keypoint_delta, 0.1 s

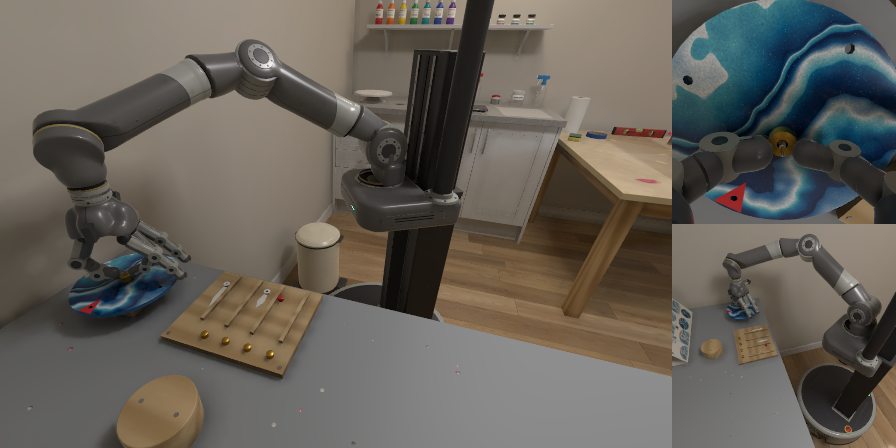R -434 425 508, 1 100 0, 96 -1 27, 14, tips 0 -20 158, 30 111 168, 0 16 160, -30 110 168. Base. Camera 486, 1 50 86, 100 -1 0

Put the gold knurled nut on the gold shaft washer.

R500501500513500507488500492t500502499i500500500m500497499r500500500 B500500500
